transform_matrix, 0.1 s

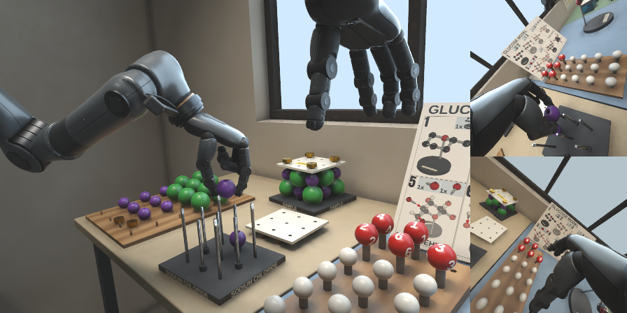R 502 -341 292, 0 0 -100, 100 0 0, 96, tips 17 -13 122, 29 106 123, 6 107 125, -18 107 121. L 487 -108 160, 0 0 -100, -86 51 0, 14, tips 15 -23 123, 25 -62 125, 6 -45 64, -14 -42 57. Base. Camera 174 -570 329, 57 80 -20, 80 -59 -8
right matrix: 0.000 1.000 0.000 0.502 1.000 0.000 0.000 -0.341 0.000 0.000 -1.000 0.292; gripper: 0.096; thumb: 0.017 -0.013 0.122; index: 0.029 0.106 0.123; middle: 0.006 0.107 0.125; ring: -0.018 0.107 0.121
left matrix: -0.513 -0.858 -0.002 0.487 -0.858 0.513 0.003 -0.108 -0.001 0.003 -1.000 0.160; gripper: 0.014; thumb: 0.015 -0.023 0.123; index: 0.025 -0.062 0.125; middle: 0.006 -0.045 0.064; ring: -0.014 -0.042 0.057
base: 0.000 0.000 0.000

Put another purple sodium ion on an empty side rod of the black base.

right matrix: 0.000 1.000 0.000 0.502 1.000 0.000 0.000 -0.340 0.000 0.000 -1.000 0.293
left matrix: -0.520 -0.854 -0.001 0.488 -0.854 0.520 -0.011 -0.114 0.010 -0.005 -1.000 0.145; gripper: 0.000; thumb: 0.019 -0.039 0.120; index: 0.024 -0.047 0.120; ring: -0.013 -0.042 0.058
base: 0.000 0.000 0.001
